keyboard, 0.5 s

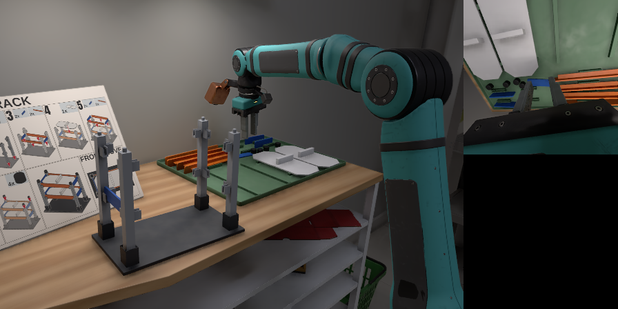R 70 346 1219, 6 99 11, -67 12 -73, 32. Camera 446, 1 33 95, 100 -4 0

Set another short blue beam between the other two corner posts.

> a18 f31 w19 k5 q51 l1
